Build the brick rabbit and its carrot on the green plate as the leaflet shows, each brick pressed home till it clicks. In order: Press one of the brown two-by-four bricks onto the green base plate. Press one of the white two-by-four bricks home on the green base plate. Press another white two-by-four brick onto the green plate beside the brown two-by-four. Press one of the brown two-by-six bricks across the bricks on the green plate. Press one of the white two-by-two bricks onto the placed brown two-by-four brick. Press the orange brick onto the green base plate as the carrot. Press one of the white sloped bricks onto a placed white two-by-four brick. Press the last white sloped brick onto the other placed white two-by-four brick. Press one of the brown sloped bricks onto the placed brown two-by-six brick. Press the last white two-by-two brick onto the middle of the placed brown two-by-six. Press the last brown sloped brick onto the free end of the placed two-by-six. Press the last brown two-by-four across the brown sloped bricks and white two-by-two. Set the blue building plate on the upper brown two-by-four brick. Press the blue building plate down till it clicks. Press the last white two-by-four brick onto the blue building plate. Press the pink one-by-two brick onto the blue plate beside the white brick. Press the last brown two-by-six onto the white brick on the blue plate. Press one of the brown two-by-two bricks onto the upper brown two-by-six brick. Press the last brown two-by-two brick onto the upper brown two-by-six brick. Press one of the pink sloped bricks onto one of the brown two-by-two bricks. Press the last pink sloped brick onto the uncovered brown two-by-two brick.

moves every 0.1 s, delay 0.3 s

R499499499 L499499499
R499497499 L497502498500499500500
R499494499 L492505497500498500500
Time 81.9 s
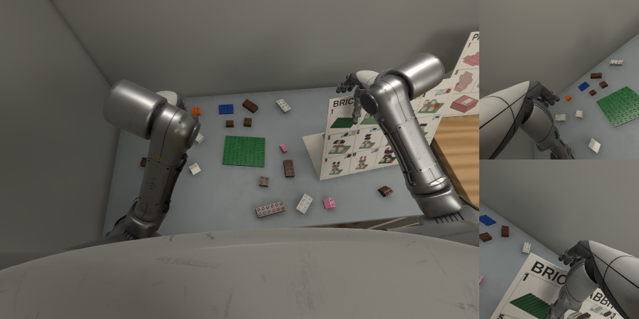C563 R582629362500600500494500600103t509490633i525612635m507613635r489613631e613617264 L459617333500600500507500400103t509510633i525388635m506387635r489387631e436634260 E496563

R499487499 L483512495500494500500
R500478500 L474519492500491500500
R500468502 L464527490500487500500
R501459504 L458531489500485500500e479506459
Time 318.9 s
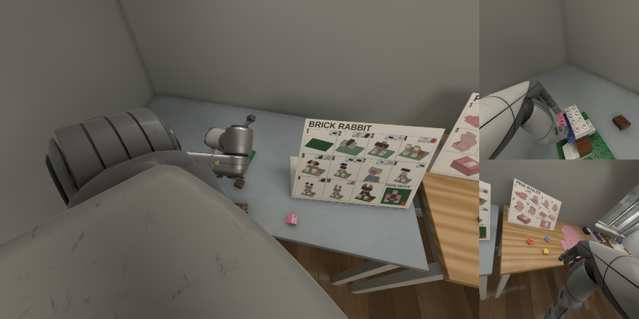C555 R663598228500600500583500556103t509490633i525612635m507613635r489613631e609601152 L485657378518591537590500457013t515468634i516427635m507451568r489453560e415608329 E555555

L501502501t498476492e504508492
Lt498476492e503508492
L498501500t498476492e502507492
Lt498476492e502507492
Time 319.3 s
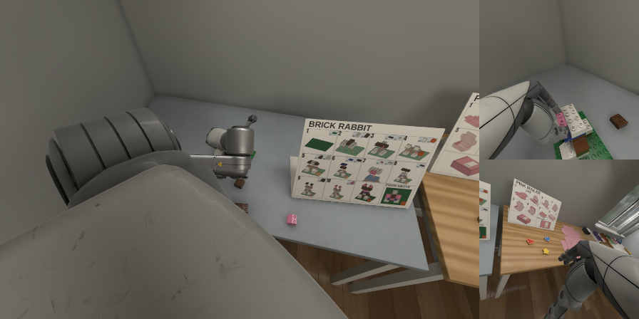C555 R663598228500600500583500556103t509490633i525612635m507613635r489613631e609601152 L486658379518591537590500456013t515468634i516427635m507451568r489453560e416612325 E555555

L500500500t498476492e504508491
L501500499t498476492e505509492
L501500498t498476492e505508492
Lt498476492e504508491
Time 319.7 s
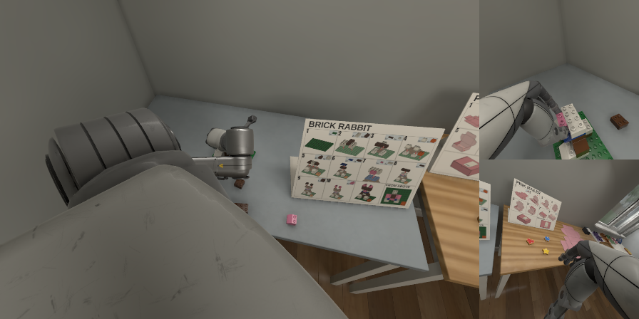C555 R663598228500600500583500556103t509490633i525612635m507613635r489613631e609601152 L485658380518591537590500456013t515468634i516427635m507451568r489453560e417614323 E555555

L498500499t498476492e503507491
Lt498476492e503507491
L499503500t498476492e504507491
L500505500t498476492e505508491
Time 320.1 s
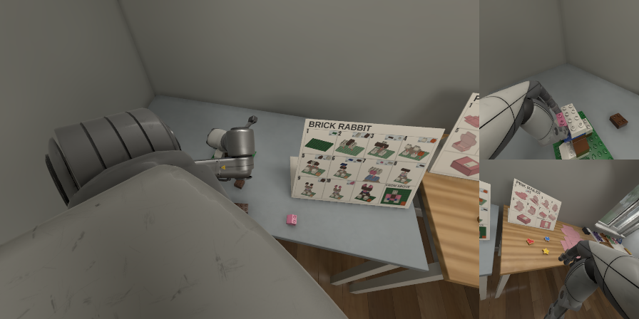C555 R663598228500600500583500556103t509490633i525612635m507613635r489613631e609601152 L486658379518591538590500456013t515468634i516427635m507451568r489453560e419618318 E555555

L499506500t497476492e505508491
L499505500t497476492e504506492
Lt497476492e502503496
Lt497476492
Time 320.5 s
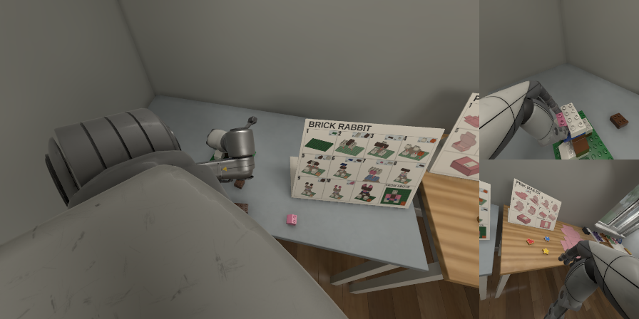C555 R663598228500600500583500556103t509490633i525612635m507613635r489613631e609602153 L486659380518591538590500456013t515468634i516427635m507451568r489453560e420621315 E555555

L499503500t497477492e503505495
Lt497477492e504506494
L499502500t497476492
Lt497476492
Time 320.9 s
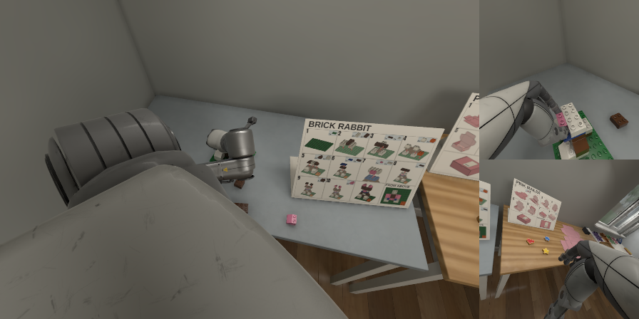C555 R663598228500600500583500556103t509490633i525612635m507613635r489613631e609602153 L486659380518591538590500456013t515468634i516427635m507451568r489453560e421621314 E555555

Lt497476492
Lt497476492
Lt497476492
Lt497476492
L500501500t498488497i503513497
Lt500501500i500501500
Li500499500
L499501500
Lt500501500
Li500499500
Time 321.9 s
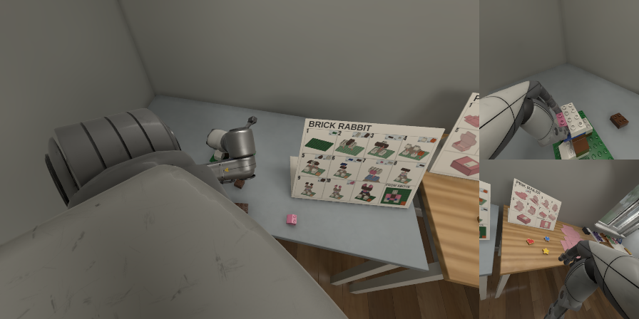C555 R663598228500600500583500556103t509490633i525612635m507613635r489613631e609601153 L486659380518591538590500456015t515470634i516425635m507451568r489453560e422623312 E555555

Lt499506500i500495500m500500501
Lt498510500i500493500m500501506r500502505
Lt498511500i500496500m500502508
Lt499506500i501500500m500501508r500501506
Lt500500501i500502500m500500506r500501506
Lr500501505
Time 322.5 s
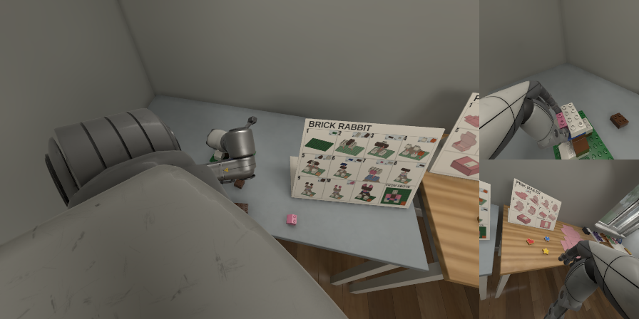C555 R663598228500600500583500556103t509490633i525612635m507613635r489613631e609601153 L486659379518591538590500456025t514477634i516419635m507452572r489455563e421623312 E555555

L500498499t500498500m500500502r500501503
hold
L499496500r500500501
L499492500r500500501
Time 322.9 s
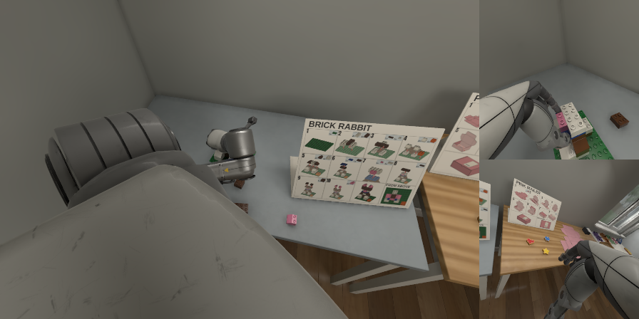C555 R663598228500600500583500556103t509490633i525612635m507613635r489613631e609601153 L486659379518591538590500456026t514479635i516420635m507453579r489456570e421623312 E555555

L499487500
L499482499
L499481499
L499484500
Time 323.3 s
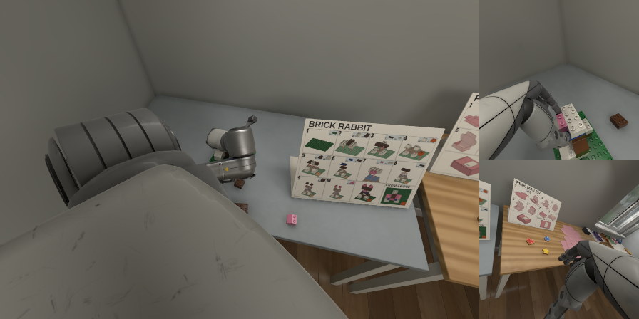C555 R663598228500600500583500556103t509490633i525612635m507613635r489613631e609601152 L486657379518591538590500456025t514478634i516420635m507453580r489456571e422622313 E555555

L499490500
hold
hold
hold
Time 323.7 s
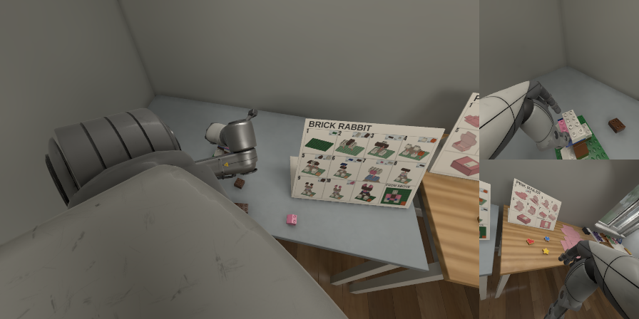C555 R663598228500600500583500556103t509490633i525612635m507613635r489613631e609601153 L486650380518591538590500456025t514478634i516420635m507453580r489456571e422622314 E555555

hold
hold
L500500500
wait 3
Lt500501500i500498500m500500501
Lt499507501i501490502m499499512
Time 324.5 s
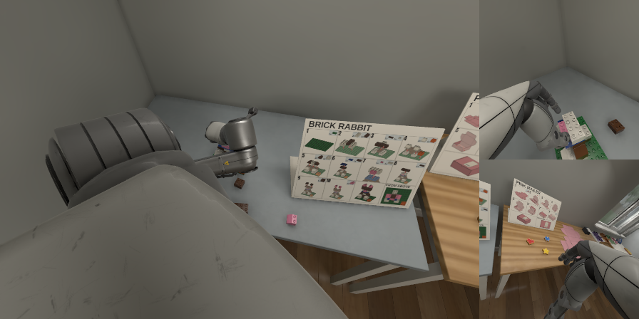C555 R663598228500600500583500556103t509490633i525612635m507613635r489613631e609601152 L486650380518591538590500456025t514478634i516420635m507453580r489456571e422622314 E555555

Lt497518502i504480502m498487535
Lt496526500i507475500m497457550
Lt496523498m499444540
Li506489497m502451516
Lm503473502
Li502497499
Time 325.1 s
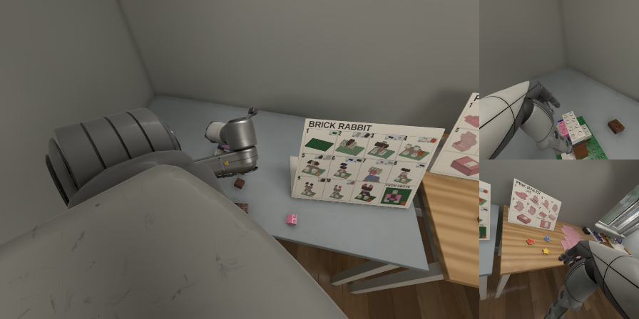C555 R663598228500600500583500556103t509490633i525612635m507613635r489613631e609601152 L486650380518591538590500456075t510502635i522395637m504426628r489456571e422622314 E555555

hold
L499498499t500497500i500499499m500505499
L499495499500501500500t501494501i500503500m500509500e499497504
L499493496500503500500t501491501i500506499m500511500e496495505
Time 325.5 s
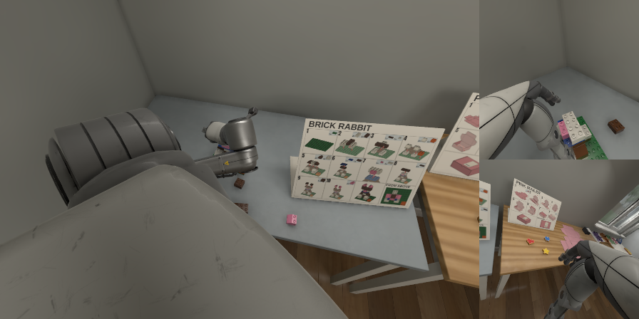C555 R663598228500600500583500556103t509490633i525612635m507613635r489613631e609601152 L486650380518591538590500456103t509509633i526392636m507388636r489456571e422622314 E555555

L500492492499505501500t502490500i500504498m500510500e494495503
L501496485497509502500t502490500i500503498m500510500e491495499
L502501479495513502500t502490500i500504499m500510500e487492497
L503507475495516503500t502490500i500508500m500511500e483490496
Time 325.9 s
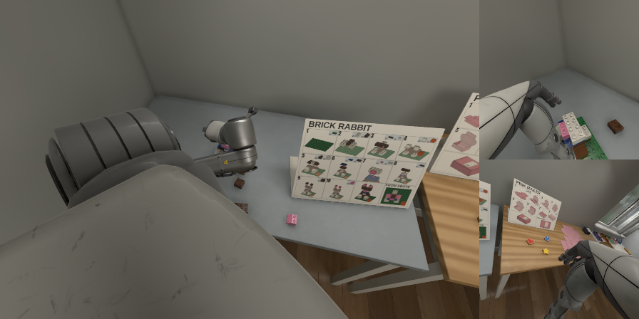C555 R663598228500600500583500556103t509490633i525612635m507613635r489613631e609601152 L486648379519591537589500454087t510502634i525398637m507398635r489456571e420621315 E555555

L503510473495518504500t502490500i500510500m500511500e482489496
L504512472495518504500t502490500i500510500m500510500e483489497
L504513471494518504500t501491500i500510500m500505500
L504513471495519505500t500498500i500506500m500503500
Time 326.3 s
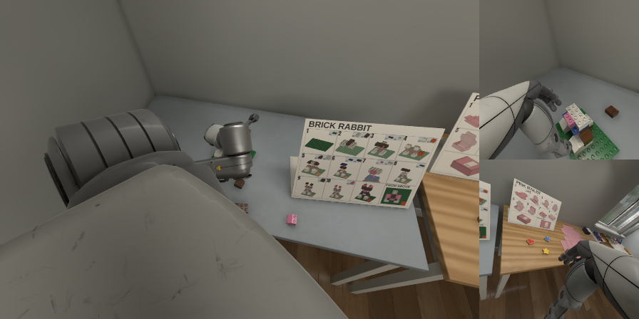C555 R663598228500600500583500556103t509490633i525612635m507613635r489613631e609601152 L487649371521593529580501441067t512490634i525404635m507410635r489456571e416618314 E555555

L504513471495519505500t500498500i500505500
L504513472496518505500i500501500m500502500e490490503
L504512472496518505500t501486498i500507499m500507498r500500498e492490505
L505512471496519505500t500499500i500503500m500501500r500501500e494492505
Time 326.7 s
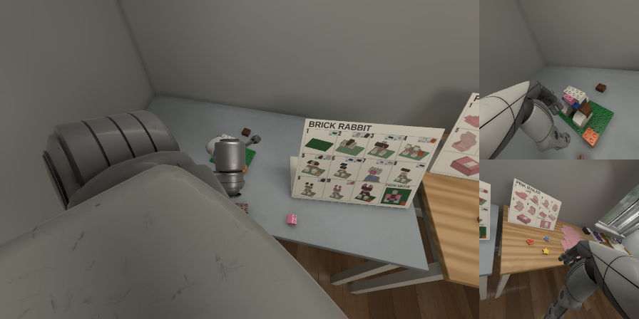C555 R663598228500600500583500556103t509490633i525612635m507613635r489613631e609601153 L489655359520596517562501422046t514480634i525416635m507419635r489456571e409614313 E555555

L505512471497519506500t500493499i500505500m500503500r500500499e496494505
L505513470497518506500t499506501i500499501m500496501r500500501e498496505
L505513471498518506500
L505513471498518506500
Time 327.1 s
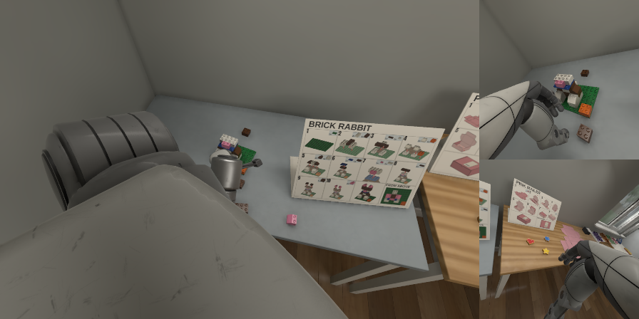C555 R663598228500600500583500556103t509490633i525612635m507613635r489613631e610601153 L491660347515599507540501408033t515473633i525422635m507424634r489457570e406610314 E555555

L505514472498518506500
L504514474499516505500
L503514479499513504500e504501504
L502512486499509503500
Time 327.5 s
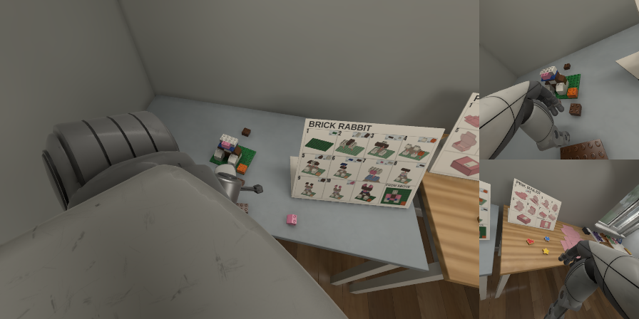C555 R664598228500600500583500556103t509490633i525612635m507613635r489613631e610601153 L493665335507600502515501401041t514478634i525421636m507420635r489457571e406609315 E555555

L501509493499505502500
L500506497
hold
L499500499
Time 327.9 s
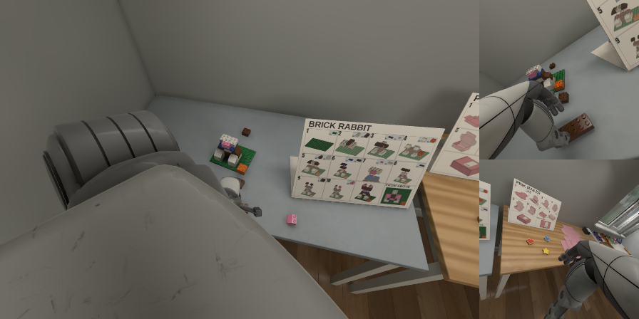C555 R664598228500600500583500556103t509490633i525612635m507613635r489613631e610601153 L494671327501600500496500400041t514478634i525421636m507420635r489457571e407610316 E555555

hold
hold
hold
L499503500
L499506500
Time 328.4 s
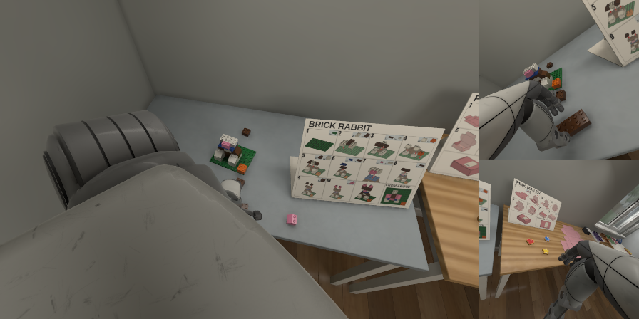C555 R663598228500600500583500556103t509490633i525612635m507613635r489613631e610601153 L494673326500600500494500400041t514478634i525421636m507420635r489457571e407611316 E555555

L499510500
L499512500
L499512499
L499510499
L499507500
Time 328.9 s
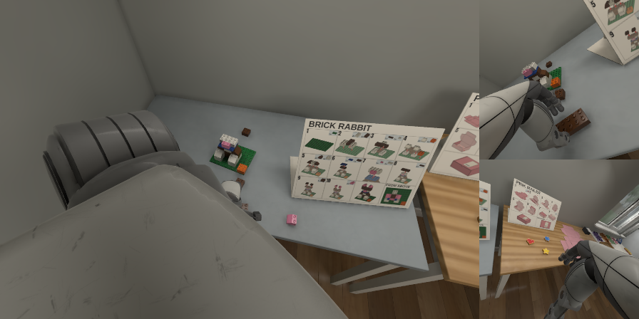C555 R664598228500600500583500556103t509490633i525612635m507613635r489613631e610601153 L494676326500600500494500400041t514478634i525421636m507420635r489457571e407611315 E555555

L499505500
hold
L500501499
hold
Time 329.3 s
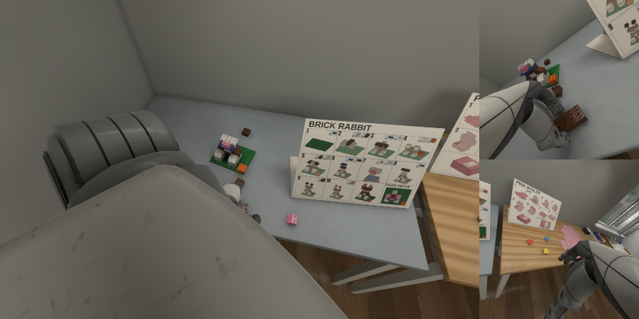C555 R664598228500600500583500556103t509490633i525612635m507613635r489613631e609601153 L494680326500600500495500400041t514478634i525421636m507420635r489457571e408612314 E555555

hold
Lt501497500i500503500m500502500
Lt501494500i500507500m500505500
L499500500t501494500m500505500
L499500500501501500500t501495500i500507499m500505500
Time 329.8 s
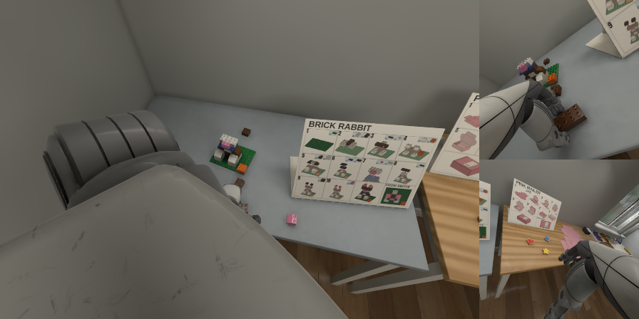C555 R664598228500600500583500556103t509490633i525612635m507613635r489613631e609601153 L494681326500600500495500400041t514478634i525421636m507420635r489457571e408612314 E555555

Lt501496500i500507499m500505500e501499504
Lt500501500i500502500m500505500
Lm500502500
Lt502481495i499509497m500507497r500500499
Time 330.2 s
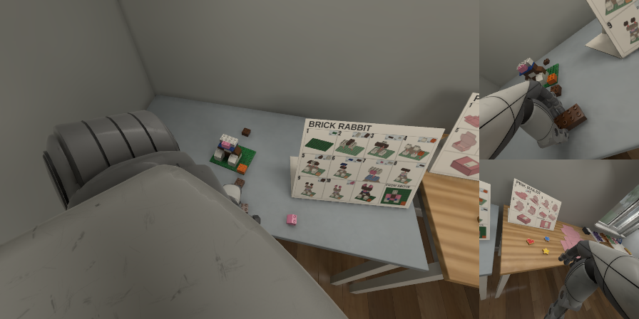C555 R664598228500600500583500556103t509490633i525612635m507613635r489613631e609601153 L494681326500600500494500400029t515473634i525428636m507426635r489457571e408612314 E555555

Lt504464487i498517494m499514494r500500497
Lt506453478i497523491m499520490
Lt506455479r500500497
Lt506456480i496524491r500500497
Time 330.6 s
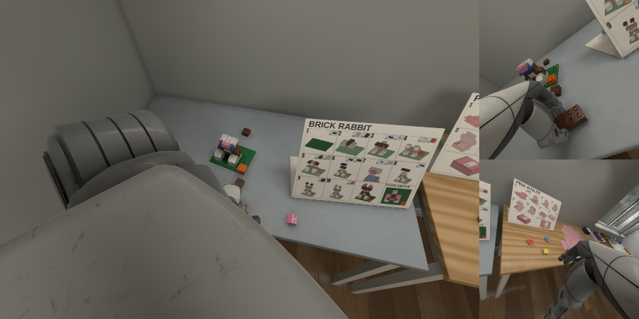C555 R663598228500600500583500556103t509490633i525612635m507613635r489613631e610601153 L494681326500600501494500400026t515472634i526430635m507429635r489457570e408612315 E555555

L499500500t505456480m498521491r500500497
Lt506456480i497524491r500500497
Lt505456479r500499497
Lt505456479r500499497
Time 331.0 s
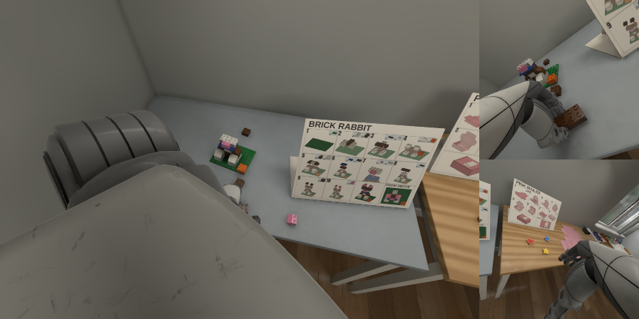C555 R664598228500600500583500556103t509490633i525612635m507613635r489613631e610601153 L494681326500600501494501400025t515471634i525430635m507429635r489457566e408612315 E555555

L499499499t505456479m500520490r500499497
L500497499t505456479r500499498
L500493500t505456479
L499487504t505456479r500498499
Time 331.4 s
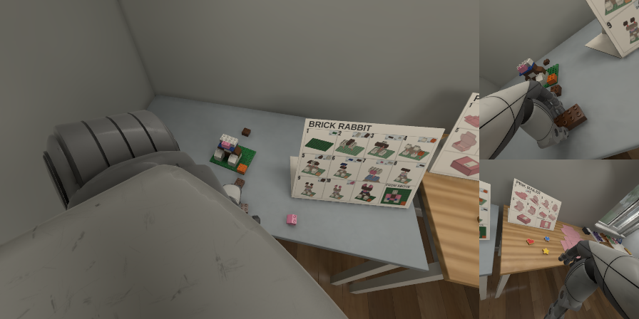C555 R664598228500600500583500556103t509490633i525612635m507613635r489613631e610601153 L494681326500600501494501400025t515471634i526430635m506429635r489455562e408612315 E555555

L498481508500501500500t505456479
L497477518500503500500t505456479e494482520
L497473527500505500500t505456479
L496472537500507500500t505456479
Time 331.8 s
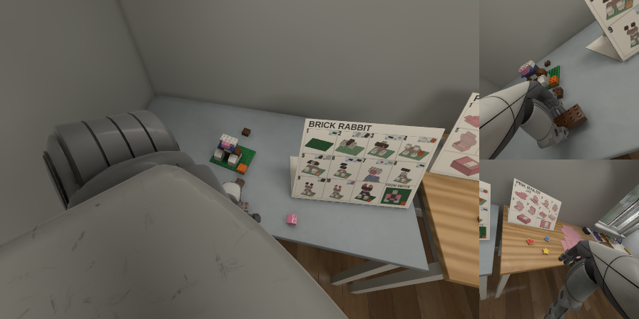C555 R663598228500600500583500556103t509490633i525612635m507613635r489613631e609601153 L494677327500600500494500400025t515471634i527430635m507429635r489454561e408611315 E555555

L495472542500508500500t505456479
L495471546500508500500t505456479e490450539
L495471546500508499500t505456479e493445538
L495471546500508499500t505456479e493442533
